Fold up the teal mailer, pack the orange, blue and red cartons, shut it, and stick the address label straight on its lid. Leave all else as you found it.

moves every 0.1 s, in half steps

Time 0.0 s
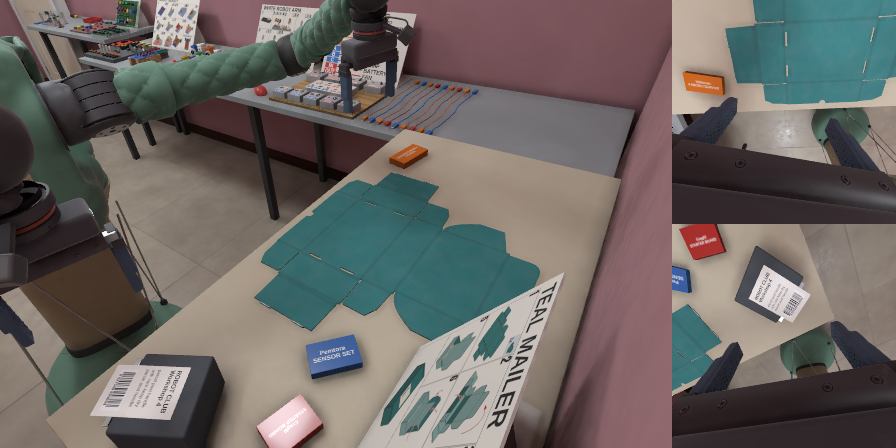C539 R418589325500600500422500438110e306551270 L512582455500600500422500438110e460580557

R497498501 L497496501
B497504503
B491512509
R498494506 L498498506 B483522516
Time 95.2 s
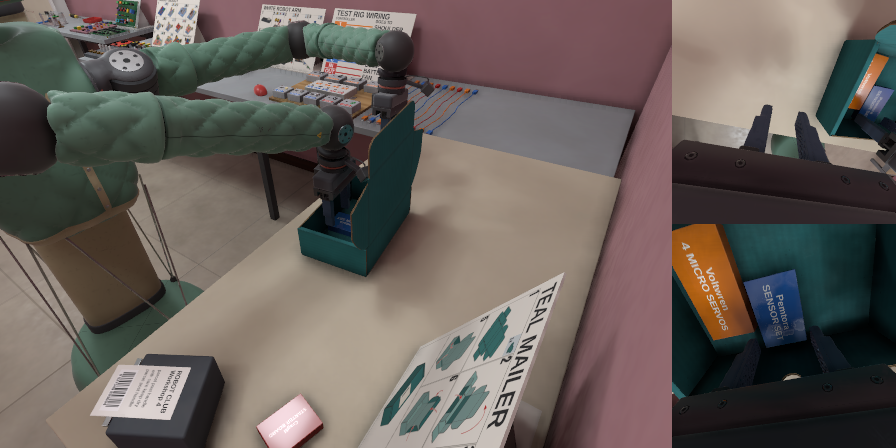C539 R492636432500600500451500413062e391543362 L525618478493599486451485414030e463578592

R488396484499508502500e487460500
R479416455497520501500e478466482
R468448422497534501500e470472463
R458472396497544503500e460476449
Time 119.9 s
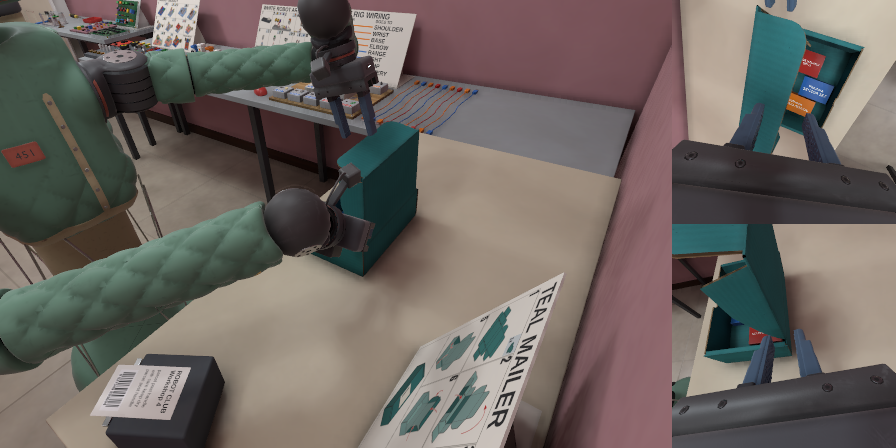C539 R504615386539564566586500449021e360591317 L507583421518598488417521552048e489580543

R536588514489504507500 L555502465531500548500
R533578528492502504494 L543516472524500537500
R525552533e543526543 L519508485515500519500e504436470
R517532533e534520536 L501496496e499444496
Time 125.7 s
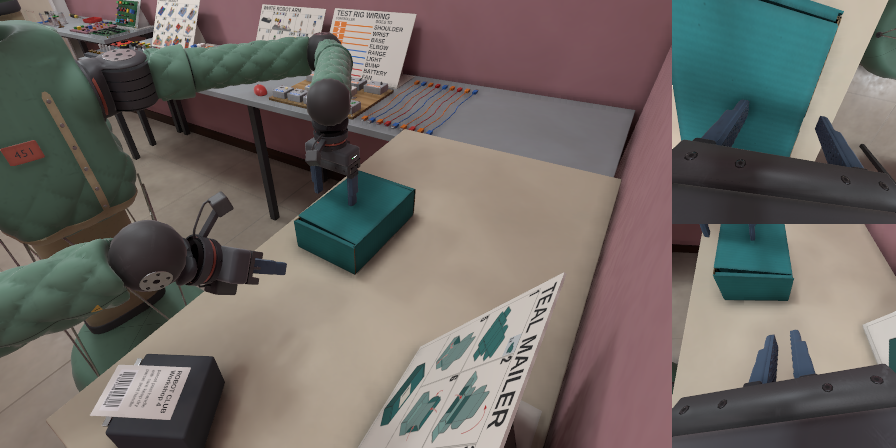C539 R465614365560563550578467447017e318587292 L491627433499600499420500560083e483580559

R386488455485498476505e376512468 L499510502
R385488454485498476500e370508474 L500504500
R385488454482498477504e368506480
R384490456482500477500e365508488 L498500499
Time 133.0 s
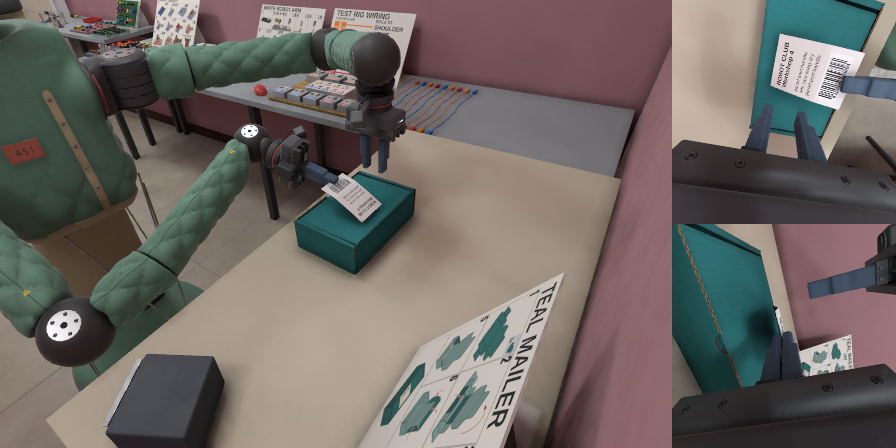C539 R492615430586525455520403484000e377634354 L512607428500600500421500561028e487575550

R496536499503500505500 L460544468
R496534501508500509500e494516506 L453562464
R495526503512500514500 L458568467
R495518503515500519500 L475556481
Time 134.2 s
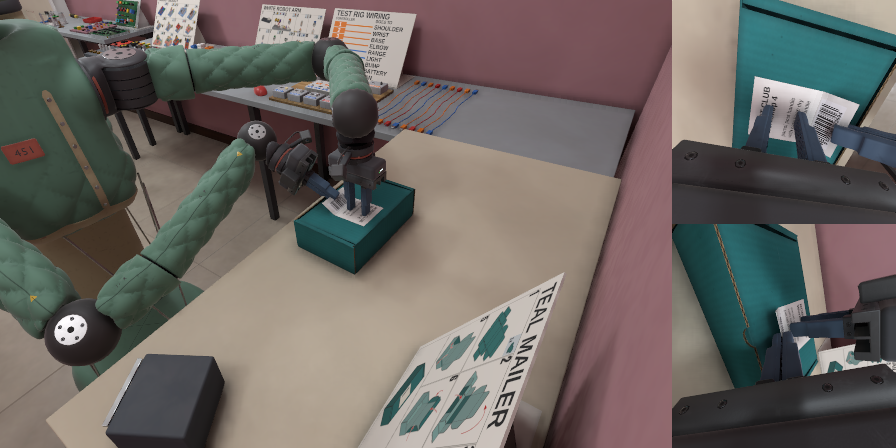C539 R492624430578549461539413470000e375639358 L503627421500600499421501561028e488581546

R498498499500500500514
R499494497
R501488496
hold
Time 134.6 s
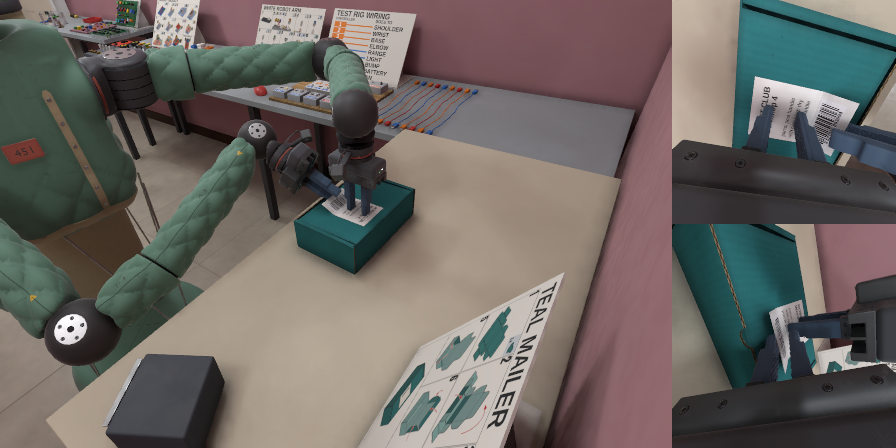C539 R492623430578549461539413470014e376639358 L503627421500600499421501561027e488581546

R498492499
R487494508
R473490519
R459486529
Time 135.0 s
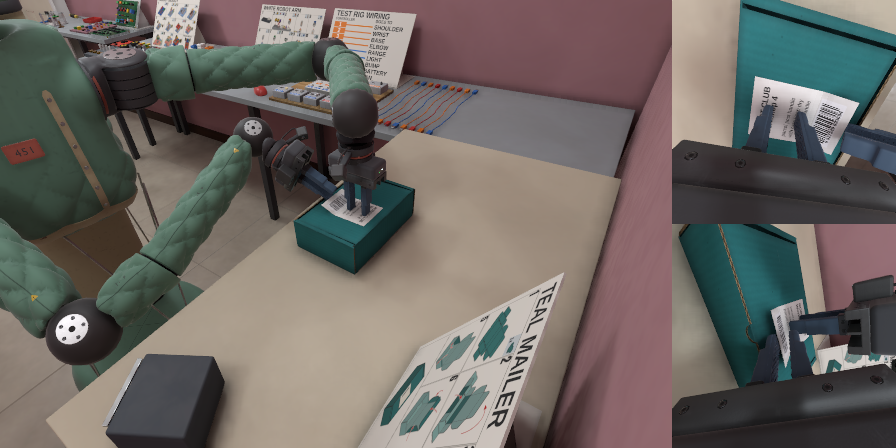C539 R489622432578549462539413470014e376639359 L503627421500600499421501561027e488581546

R455484536 L496504501
R458480533 L496488501
R464472528500500500536 L493468502
R467466525 L475462517
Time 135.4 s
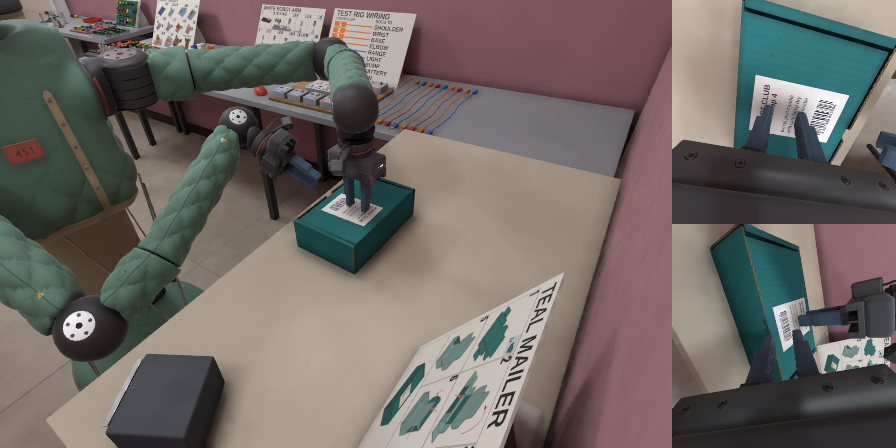C539 R480618439578549462539413470033e377640361 L502624421500600500421500561028e488580545

R467468523e511488510 L458470533
R479480514 L461494529
L474516517
L490530505
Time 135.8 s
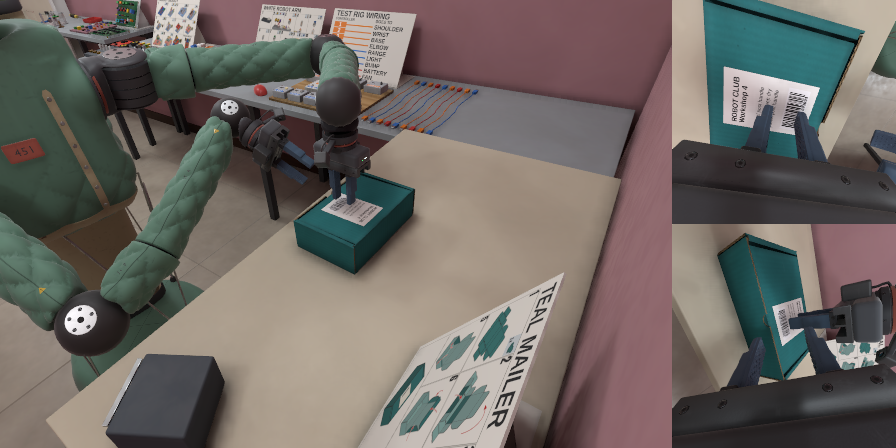C539 R477615441578549462539413470050e378638362 L496625426500600500421500562028e486580551

L496530501
R497496501 L498520499
L497506501
hold
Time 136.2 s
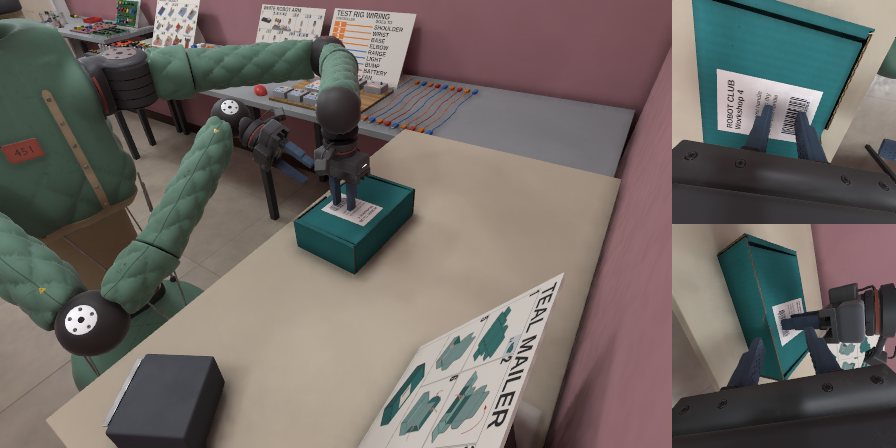C539 R477615441578549462539413470050e378638362 L496628426500600499421501562028e486581552

hold
hold
hold
R483474482500500500506 L498478506
R468448462500500500530 L500450513501500503506
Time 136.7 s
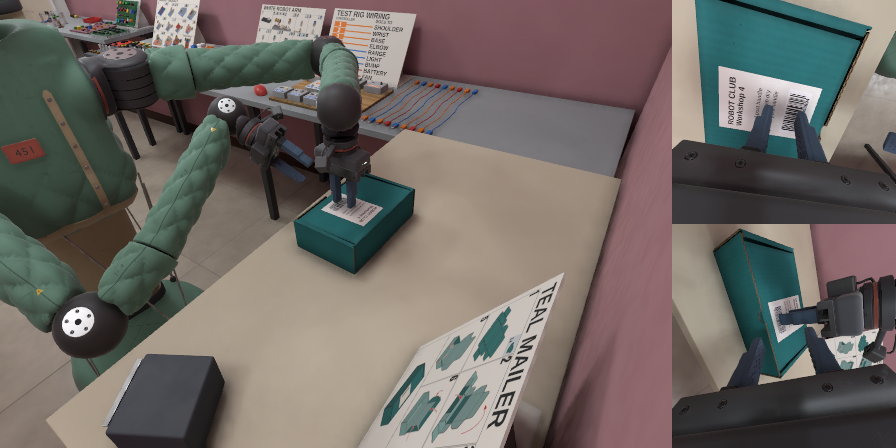C539 R475612439578549462540413470050e378638361 L496625427500600499421500562028e486581552

R462438456 L503424524
R463442459 L506414540500500500524e491474527
R474464475 L511414556
R492488493 L513422563500500500525
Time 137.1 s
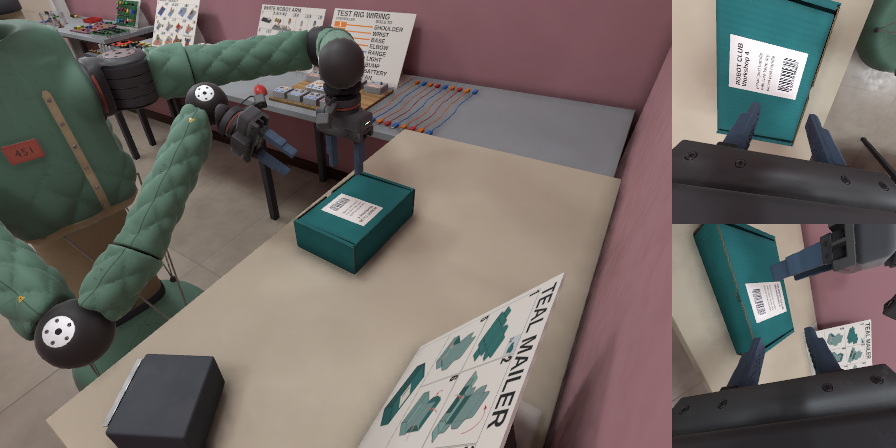C539 R469602432578549462539413470060e376634354 L498608437500600499421500562067e483576559

L515434557
L511448544
L503470524
hold
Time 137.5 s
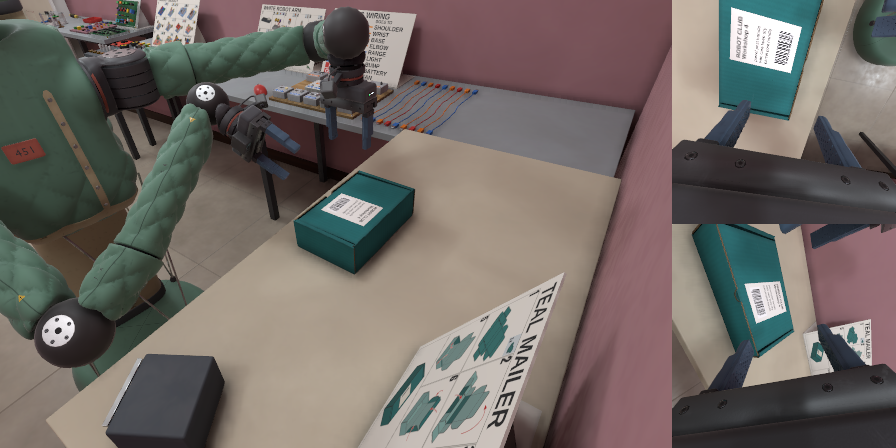C539 R470602431578549462539413470080e376634354 L500599445499600499421500562080e480573566

hold
hold
hold
hold
R496496501
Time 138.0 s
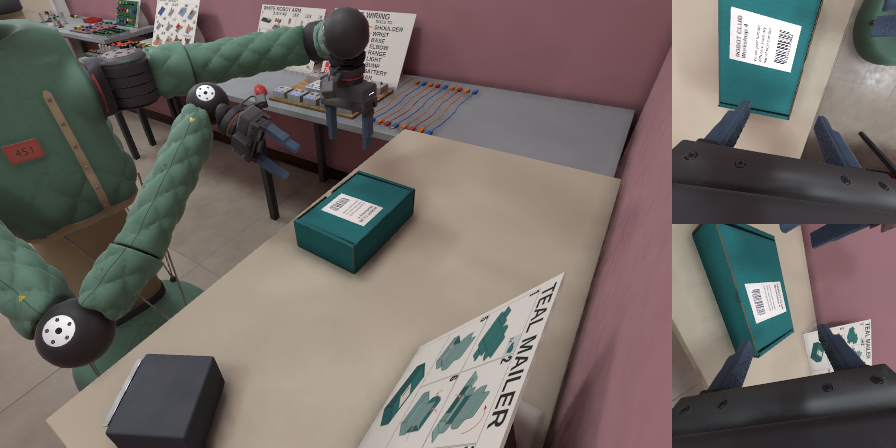C539 R469602432578549462539413470080e376634354 L500599445499600499421500562080e480573566

hold
L498496499
hold
hold
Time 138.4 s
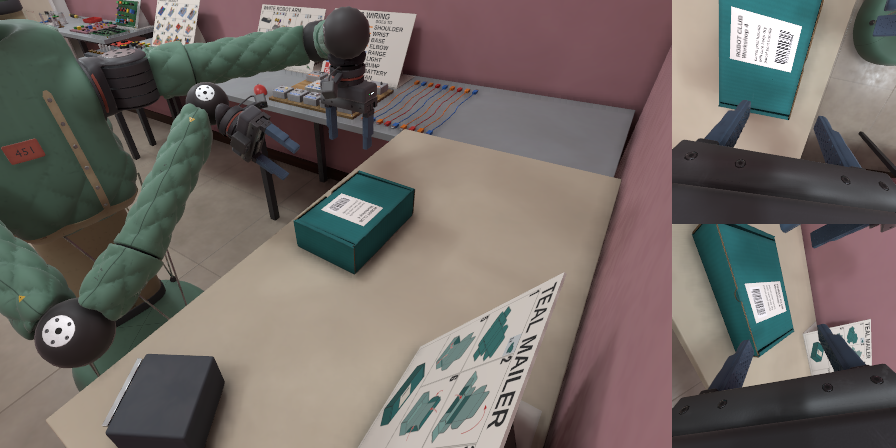C539 R469602431578549462539413470080e376634354 L501599445499600499421500562080e480573566

hold
hold
hold
hold
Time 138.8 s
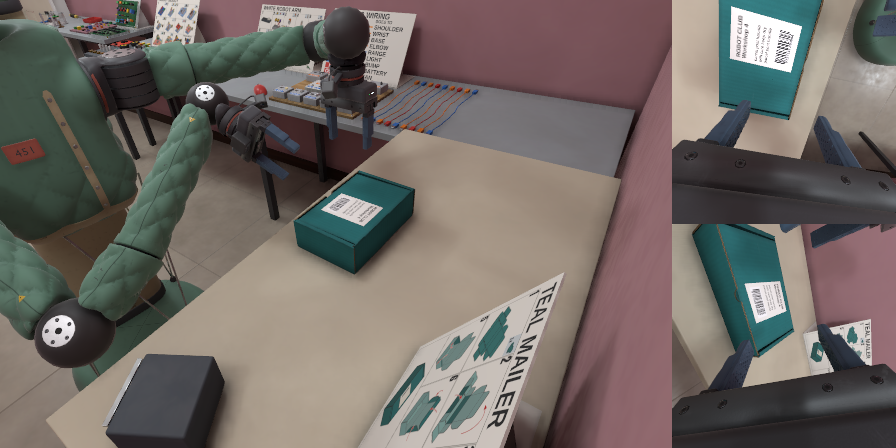C539 R469602431578549462539413470080e376634354 L501599445499600499421500562080e480573566

done
